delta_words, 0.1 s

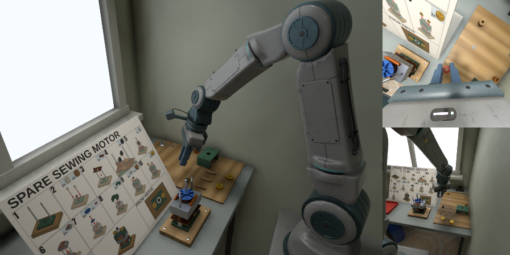R -21 506 695, -31 95 -5, -15 0 99, 18. Base. Camera 626, 1 48 87, 100 -1 0

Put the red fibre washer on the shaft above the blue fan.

R right 17 up 34 near 37 cw 12 close 3 B500500500
